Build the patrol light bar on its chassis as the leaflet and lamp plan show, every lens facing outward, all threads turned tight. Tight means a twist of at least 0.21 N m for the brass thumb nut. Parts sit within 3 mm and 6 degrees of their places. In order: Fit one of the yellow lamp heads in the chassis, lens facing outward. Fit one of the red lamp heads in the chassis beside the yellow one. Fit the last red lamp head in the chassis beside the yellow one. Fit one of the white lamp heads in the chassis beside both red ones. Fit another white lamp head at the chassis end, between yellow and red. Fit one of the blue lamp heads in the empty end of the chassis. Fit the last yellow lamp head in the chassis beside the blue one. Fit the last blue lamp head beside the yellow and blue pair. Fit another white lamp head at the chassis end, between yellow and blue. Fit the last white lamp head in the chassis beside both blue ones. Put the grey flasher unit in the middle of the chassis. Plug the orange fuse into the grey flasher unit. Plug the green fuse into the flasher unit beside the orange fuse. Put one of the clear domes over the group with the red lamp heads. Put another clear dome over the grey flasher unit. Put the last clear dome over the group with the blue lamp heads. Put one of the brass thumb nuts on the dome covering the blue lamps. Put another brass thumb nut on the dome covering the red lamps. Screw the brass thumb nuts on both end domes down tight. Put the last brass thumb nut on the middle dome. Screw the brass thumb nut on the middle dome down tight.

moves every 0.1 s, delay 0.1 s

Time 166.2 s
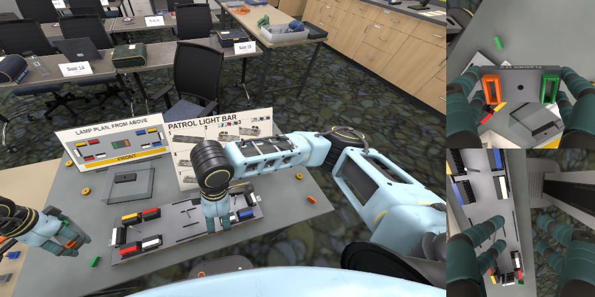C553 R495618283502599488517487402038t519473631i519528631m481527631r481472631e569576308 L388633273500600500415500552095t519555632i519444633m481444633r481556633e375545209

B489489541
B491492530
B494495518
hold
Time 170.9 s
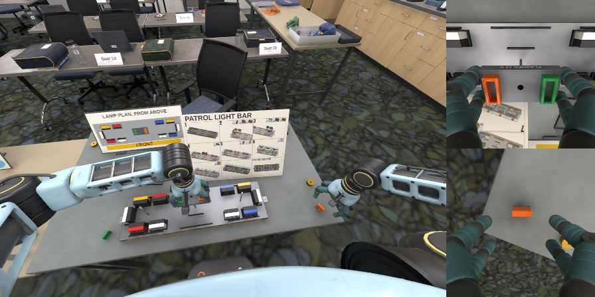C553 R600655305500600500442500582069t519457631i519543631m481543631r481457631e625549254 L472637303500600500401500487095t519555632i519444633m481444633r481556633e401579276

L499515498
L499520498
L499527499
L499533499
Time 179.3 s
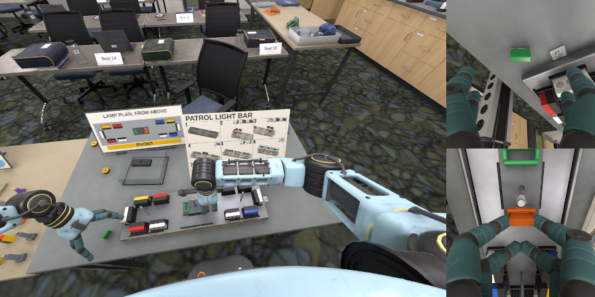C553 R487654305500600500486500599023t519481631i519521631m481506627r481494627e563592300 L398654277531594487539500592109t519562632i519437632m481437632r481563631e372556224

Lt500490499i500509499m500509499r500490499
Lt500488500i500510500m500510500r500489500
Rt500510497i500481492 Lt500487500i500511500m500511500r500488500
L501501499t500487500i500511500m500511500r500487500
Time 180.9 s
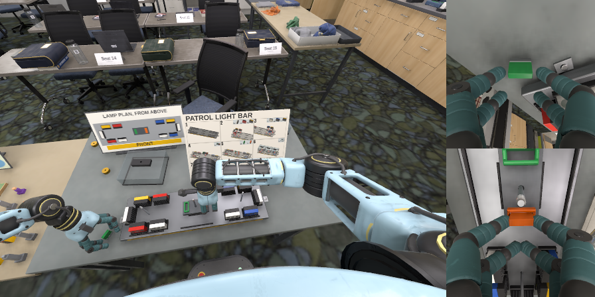C553 R487654305500600500486500599023t519481631i519521630m481506627r481494627e563592299 L398662277532594487538500593038t519527631i519473631m481473631r481527630e373560227

L501499499500499500500t500489500
Lt500489500i500511500r500489500
Lt500498498i500504498m500504498r500496498
Lt500494497i500511495m500507496r500493496
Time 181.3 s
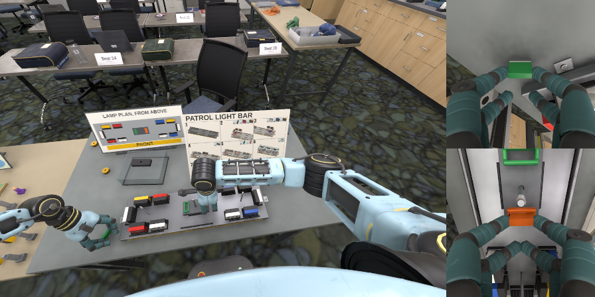C553 R487654305500600500486500599023t519481631i519521630m481506627r481494627e563592299 L398662277532594487537500593025t519520632i519478632m481483631r481518631e373560227

Lt500490495i500517492m500512494r500489494
Li500516494r500490496
Lt500489496i500517494m500508497r500492497
Lt500489497m500503499r500496499
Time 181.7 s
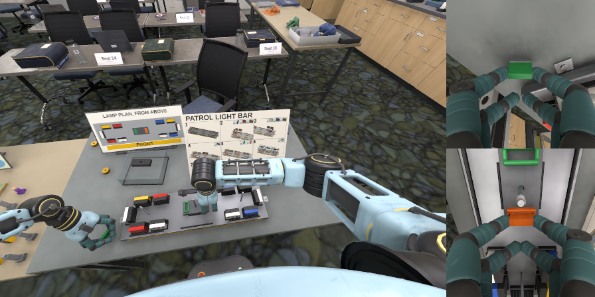C553 R487654305500600500486500599023t519481631i519521630m481506627r481494627e563592299 L398662277532594487537500593024t519519630i519479631m481493626r481508626e373560227

hold
Rt500508498i500485495m500497499r500503499 L501498499500501501500
Rt500503500i500495499m500499500r500501500 L502490500502506501500
Rt500499500i500501500m500501500r500499500 L504480500504513502500
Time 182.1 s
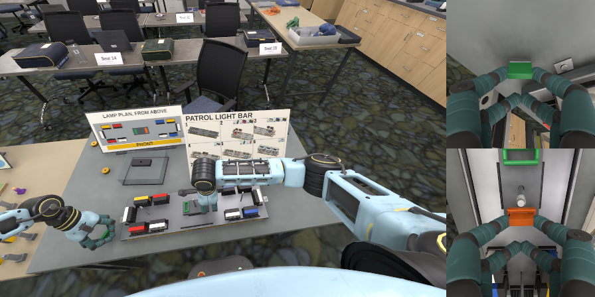C553 R487654305500600500486500599023t519481631i519521631m481506627r481493627e563592299 L398662277532594487537500593024t519519631i519479631m481494626r481507626e373560227

Rt500497500i500503500m500503500r500497500 L512465503508526504500
Rt500495500i500505500m500505500r500495500 L523453507511538505500
Rt500490499i500510500m500516502r500485502 L539445513513550507500
R502498499t500494500i500507500m500517503r500484503 L552443518513558508500
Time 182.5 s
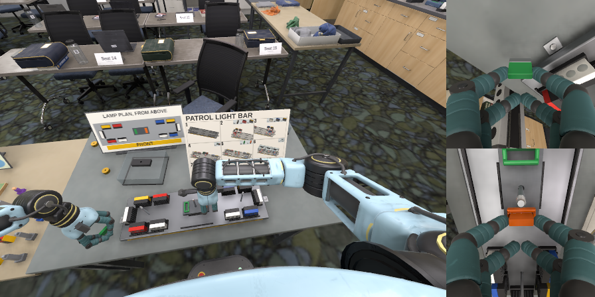C553 R487655305500600500486500599030t519478631i519524631m481509628r481491627e563592299 L402652279525596488559495581024t519519631i519479631m481494626r481507626e373556224

R507491500i500502500m500514503r500486503 L561445522511563509500
R515482501m500508502r500491502 L565450523509565509500e504513551
R530471503m500505501 L566463523505565509500e511518569
R545461505 L564478522502565510500
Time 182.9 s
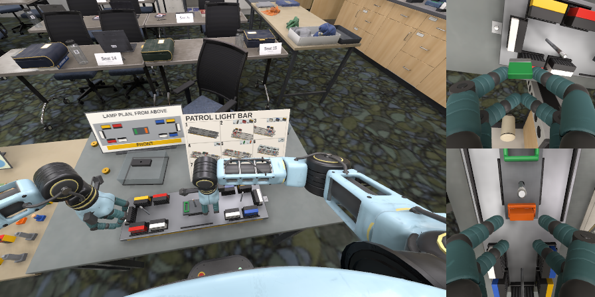C553 R488652305500600500486500599041t519472631i519529631m481525631r481475631e565591300 L419634285508599490597495524024t519519631i519479631m481494626r481507626e373558231

R560457506e556474500 L562497521499566510500
R570458507r500499500 L560512520497565510500
R578466507 L558522519494565510500
R582475508 L556527518491563511500
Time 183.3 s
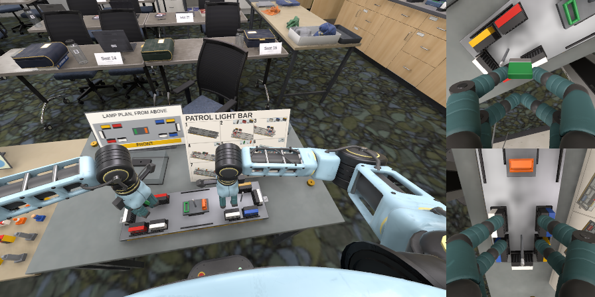C553 R505639307499600501486499599041t519472631i519529631m481528631r481473631e582584299 L439631293489599491587505451024t519519631i519479631m481494626r481507626e381565257

R582486508 L551530517490558510500
R577493507 L545532514489550509500
R561497505 L533529510492537507500
R543498503 L521524506494524504500
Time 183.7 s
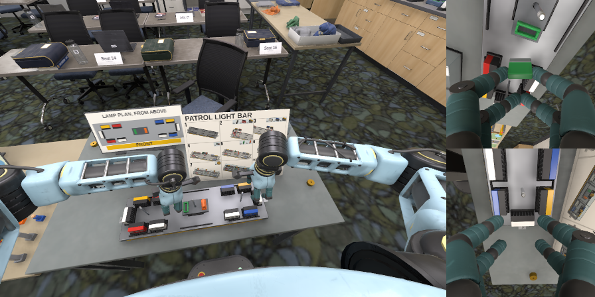C553 R531633310499600500486499599041t519472631i519529631m481528631r481472631e605574288 L455641299471596493536504407024t519519631i519479631m481494626r481507626e400572278

R523499501 L510516503497513502500
R510499500
hold
L499500499
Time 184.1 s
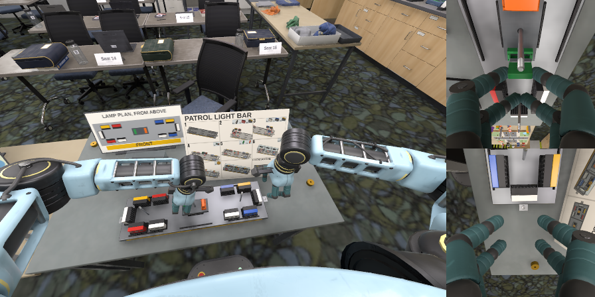C553 R542633311499600500486500599041t519472631i519529631m481528631r481472631e612569281 L460647301466594494515499401024t519519631i519479631m481494626r481507626e408575283

hold
hold
hold
hold
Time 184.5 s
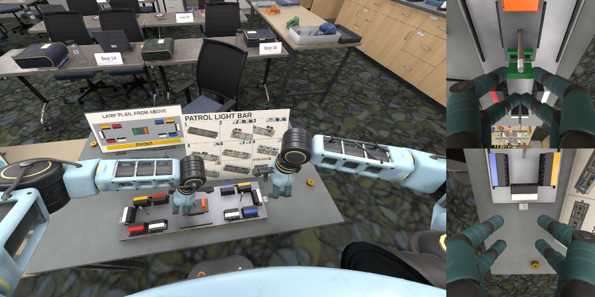C553 R543632311500600500486500599041t519472631i519529631m481528631r481472631e612569281 L461647301466594495515500401024t519519631i519479631m481494626r481507626e409575283

R497500498 L498500498
L497500498
hold
hold
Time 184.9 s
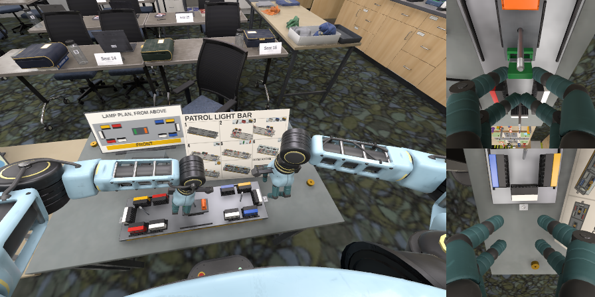C553 R542633311500600500486500599041t519472631i519529631m481528631r481472631e612569281 L460647301466594495515500401024t519519631i519479631m481494626r481507626e408575283

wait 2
L499502499
L499503499
L499506499
L499508499
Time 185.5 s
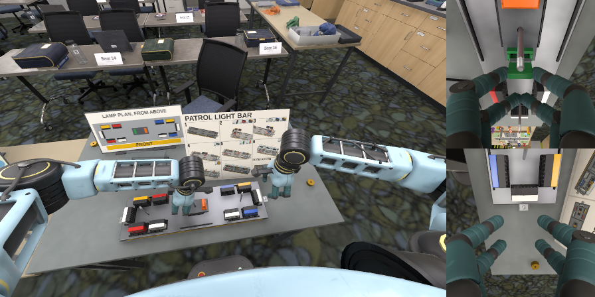C553 R542633311500600500486500599041t519472631i519529631m481528631r481472631e612569281 L460648301466594495515500401024t519519631i519479631m481494626r481507626e408575283

L499510499
L499511499
L500509499
L500507499
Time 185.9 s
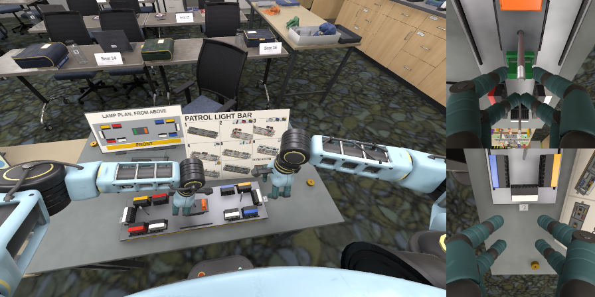C553 R542633311500600500486500599041t519472631i519529631m481528631r481472631e612569281 L460651301466594495515500401024t519519631i519479631m481494626r481507626e409576283

L500504499
hold
hold
hold
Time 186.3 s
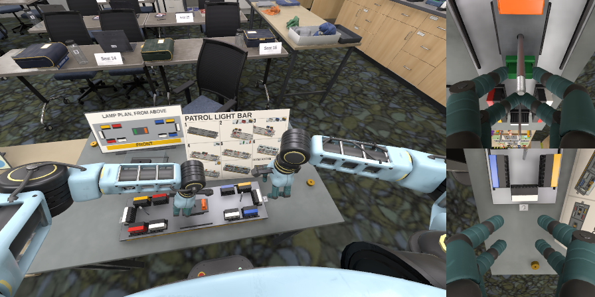C553 R542633311500600500486500599041t519472631i519529631m481528631r481472631e612569281 L460653301466594495515500401024t519519631i519479631m481494626r481507626e409577282

Lt500492498i500513496r500498500
Lt500497499i500505499m500501500r500499500
Lt500501500i500499500m500499500r500501500
Lt500503500i500497500m500497500r500503500
Lt500505500i500495500m500495500r500505500
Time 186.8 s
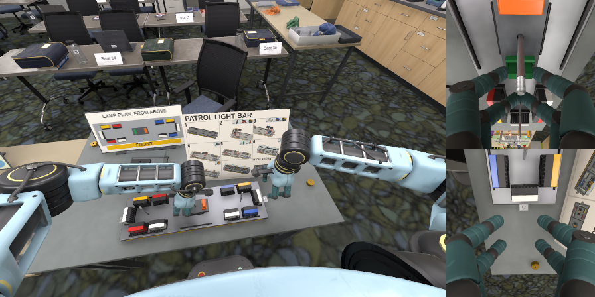C553 R542633311500600500486500599041t519472631i519529631m481528631r481472631e612569281 L460653301466594495515500401026t519520631i519478631m481493627r481508627e409577282

L499499499t500517500i500483500m500477503r500522503
L498493500502495499500t500521500i500478500m500469504r500531504
L497486501505489499500i500484500m500472503r500528503
L492475506509476498500m500482502r500518501
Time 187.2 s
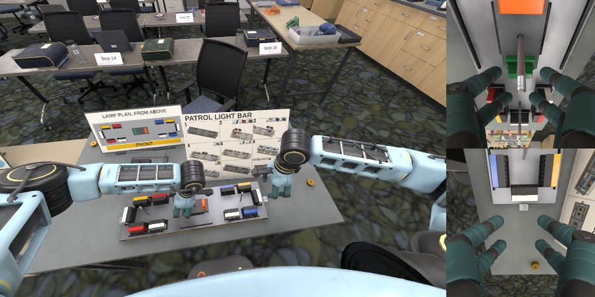C553 R542633311500600500486500599041t519472631i519529631m481528631r481472631e612569281 L460652301466594495516500401054t519535631i519465631m481476630r481525630e409577282

L485467511513464497500m500491501
L475465520516452497500m500495500r500504500
R499499499 L466468528518443496500
L459473536518438496500
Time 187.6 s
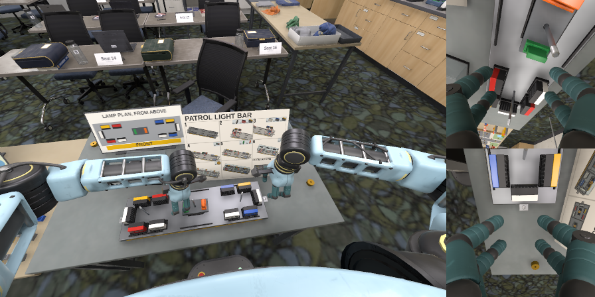C553 R542633311500600500486500599041t519472631i519529631m481528631r481472631e612569281 L456643304471596496549511414070t519543631i519457631m481458631r481542631e402573280

L455479540517436496500r500501500
L454484541516436496500
L454488541515436495500
L455494539514435495500
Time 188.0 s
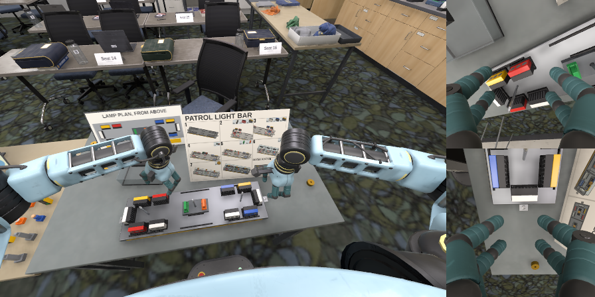C553 R542633311500600500486500599041t519472631i519529631m481528631r481472631e612569281 L442635317479598496594519471070t519543631i519457631m481457631r481543631e394570274

L456499538512435495500
L457504537511435495500
L458507536510435495500
L459509536508434494500
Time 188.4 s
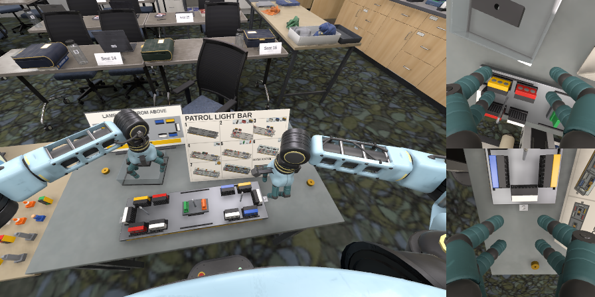C553 R542633311500600500486500599041t519472631i519529631m481528631r481472631e612569281 L428634331487599497588513546070t519543631i519457631m481457631r481543631e391570270

L461511534507435494500
L465513530505441495500
L471516525504449496500
L480517517502463497500
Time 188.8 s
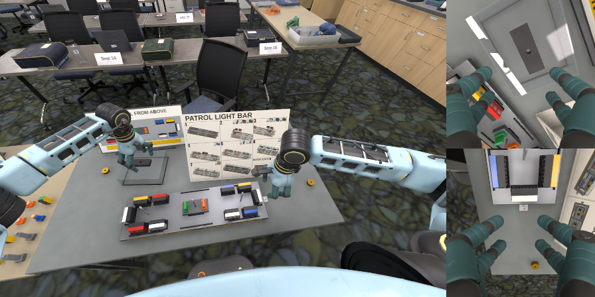C553 R542633311500600500486500599041t519472631i519529631m481528631r481472631e612569281 L415638343496600498534503594070t519543631i519457631m481456631r481543631e393572271

L488516510502476498500
L495511504502488499500
L498506501501495500500
hold
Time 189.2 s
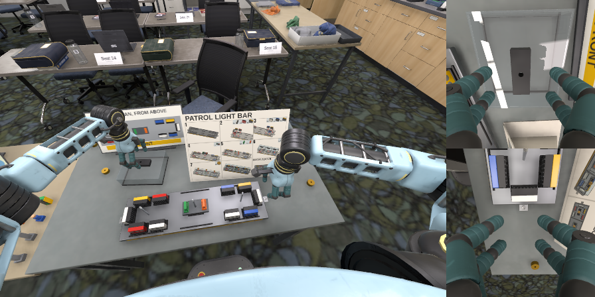C553 R542633311500600500486500599041t519472631i519529631m481528631r481472631e612569281 L410643347500600499500501600070t519543631i519457631m481456631r481543631e396575273

hold
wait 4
L501499498
hold
L501499499
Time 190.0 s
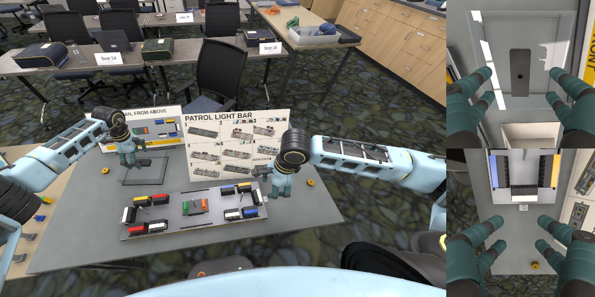C553 R542633311500600500486500599041t519472631i519529631m481528631r481472631e612569281 L410643347500600499498501600070t519543631i519457631m481456631r481543631e396575273

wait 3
L500503498t500494500i500506500m500506500r500494500
L500507498t500487500i500512500m500512500r500488500
L499514498i500512500m500512500r500488500
L499519498t500488500i500512500m500512500r500488500
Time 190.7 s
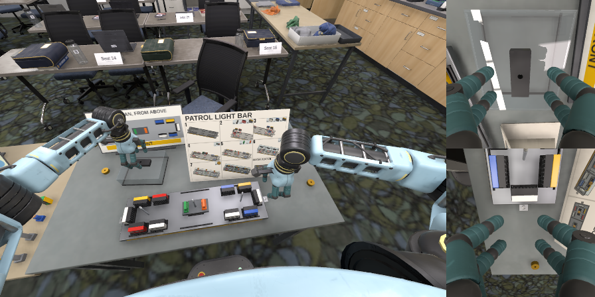C553 R542633311500600500486500599041t519472631i519529631m481528631r481472631e612569281 L410644347500600499498501600060t519538631i519462631m481461631r481539631e396575273

L500518498t500488500i500512500m500512500r500488500
L500514499t500488500i500512500m500512500r500488500
L500508499t500496500
L500504499501500500500t500496499i500508498m500507498r500493498
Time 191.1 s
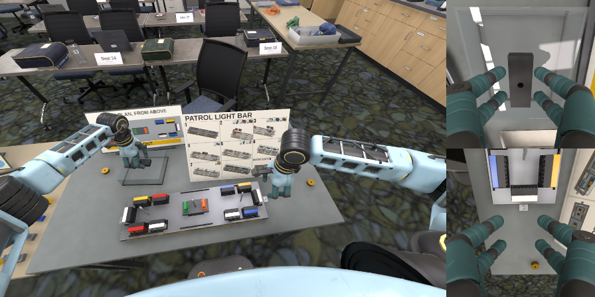C553 R542633311500600500486500599041t519472631i519529631m481528631r481472631e612569281 L410650347500600499499501600030t519522631i519476631m481475631r481524631e398577274

Lt500491497i500514495m500513496r500487496
Lt500485494i500522490m500521491r500479491
Lt500485494i500522491m500521492r500478491
hold
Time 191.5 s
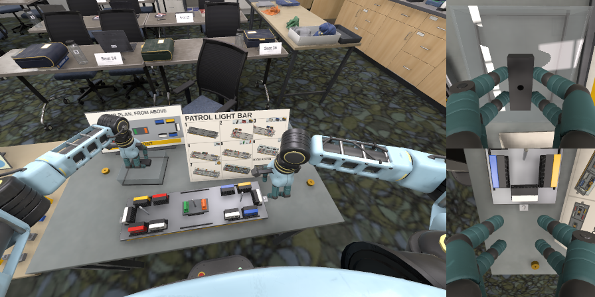C553 R542633311500600500486500599041t519472631i519529631m481528631r481472631e612569281 L409651348500600500499500600024t519520630i519480630m481480630r481520630e398578274

hold
L501493495500499500500
L503484491
L506469482
L510455473500498500500
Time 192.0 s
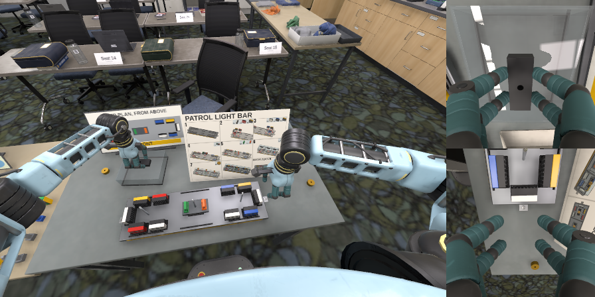C553 R542633311500600500486500599041t519472631i519529631m481528631r481472631e612569281 L410649346500600500498500600024t519520630i519479630m481480630r481520630e397577272

L513443462500497500500
L516438454500497500500
L518439447499497500500
L520446442499497499500
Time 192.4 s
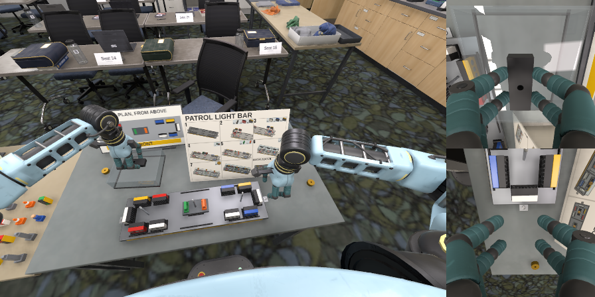C553 R542632311500600500486500599041t519472631i519529631m481528631r481472631e613569281 L415631334499600501495499600024t519520630i519479630m481480630r481520630e387572264

L522460436498496499500
L524474432498495500500
L524490431498495500500
L523500435498496500500
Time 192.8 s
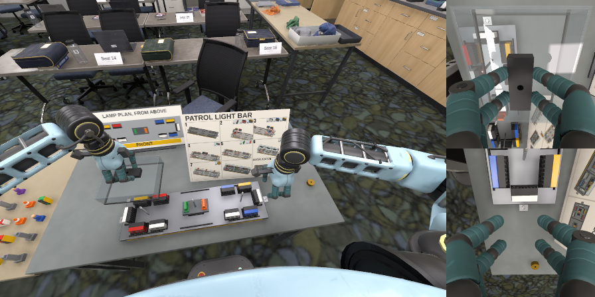C553 R542633311500600500486500599041t519472631i519529631m481528631r481472631e612569281 L422618314499600501490499599024t519520630i519479630m481480630r481520630e378566252

L519506448498497499500
L514506463
L508504479
L504502490499499500500
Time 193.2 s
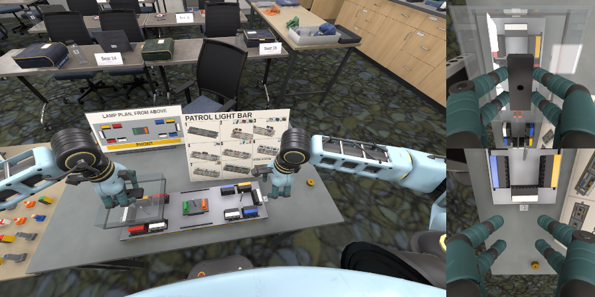C553 R542632311500600500486500599041t519472631i519529631m481528631r481472631e612569282 L428620298499600501487499599024t519520630i519479630m481480630r481520630e375564243

hold
hold
hold
L500505498
L500513498
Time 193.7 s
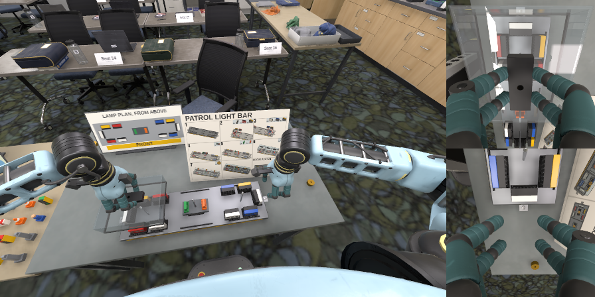C553 R542633311500600500486500599041t519472631i519529631m481528631r481472631e612569281 L428621296499600500486500599024t519520630i519479630m481480630r481520630e375564242

L500523499e500503500
L500529499
L500530499
L500527498
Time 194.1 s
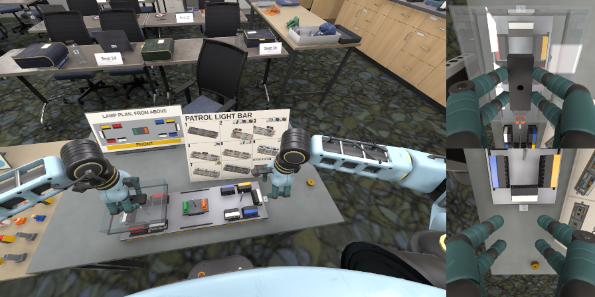C553 R542633311500600500486500599041t519472631i519529631m481528631r481472631e612569281 L428627296499600500486500599024t519520630i519479630m481480630r481520630e375565242

L500523498
L500520498
L500518499
L500518499
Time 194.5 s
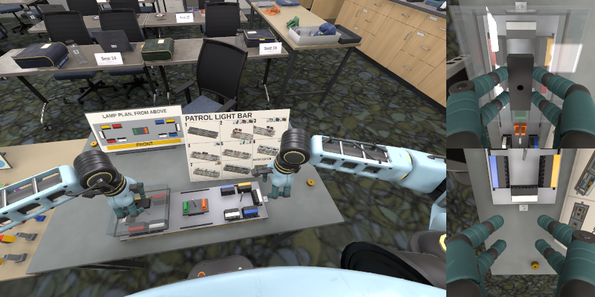C553 R542633311500600500486500599041t519472631i519529631m481528631r481472631e612569281 L428636296499600499486500599024t519520630i519479630m481480630r481520630e376568243

L501518499
L501518499
L501516498
L500512499
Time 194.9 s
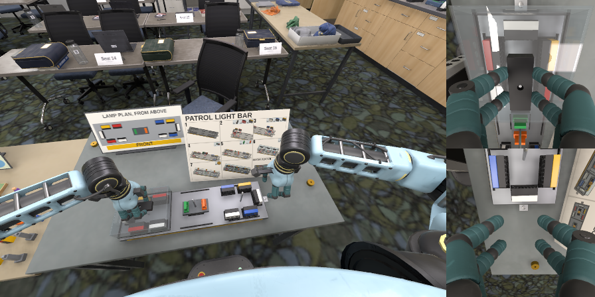C553 R542633311500600500486500599041t519472631i519529631m481528631r481472631e612569281 L428643296499600499486500599024t519520630i519479630m481480630r481520630e376570243

L500507499
hold
hold
hold
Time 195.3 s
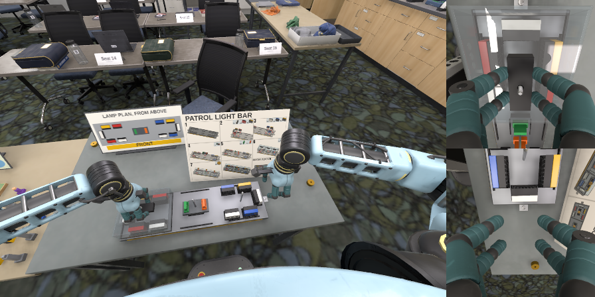C553 R542633311500600500486500599041t519472631i519529631m481528631r481472631e612569281 L428646296499600500486500599024t519520630i519480630m481480630r481520630e377571243

R501492504500502500500t500488500i500511500m500512500r500488500 L500501499t500493498i500511496m500511496r500489496
R501481510500504500500t500485500i500515500m500516500r500484500 Lt500500501i500499500m500500501r500501500
R502463520500508499500 Lt500502500i500498500m500498500r500502500
R502446530500511499500 L501500499t500504500i500496500m500496500r500504500
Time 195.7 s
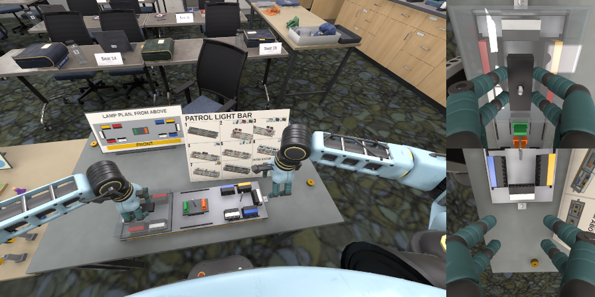C553 R542629313500600500489500599062t519460631i519538631m481539631r481461631e612569282 L428646297499600500486500599027t519521631i519478631m481478631r481521630e377571244

R503433538500514500500e490482519 L503495498t500507500i500493500m500493500r500507500
R503425542500515500500e487479523 L506488497500500499500t500508500m500493500r500507500
R503423542500516500500 L511476496t500505500
R503427538500515500500 L515468494
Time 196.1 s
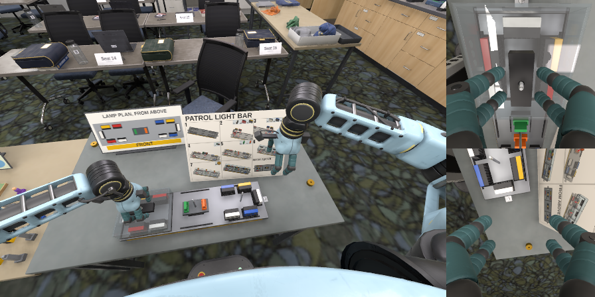C553 R543608326500600500505500600070t519457631i519543631m481543631r481457631e610564287 L429644296500600500486500599040t519529631i519472631m481472631r481528630e377571243

R502441530500512500500e482480522 L516468495t500500501r500501501
R502458521500508500500e489480514 L513474495
R501476512500505499500 L508483497
hold
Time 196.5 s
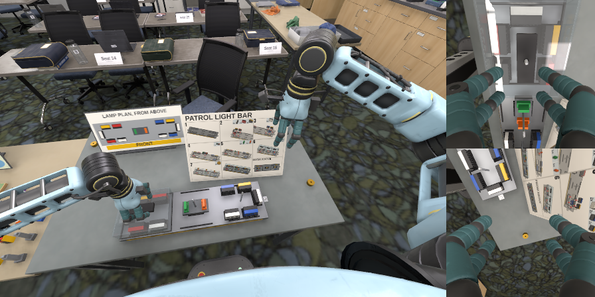C553 R544589336500600499518501598070t519457631i519543631m481543631r481456631e605557294 L434634295500600500486500599042t519529631i519471631m481470631r481530631e377569244

L502497498
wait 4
R501499499
R502500499
hold
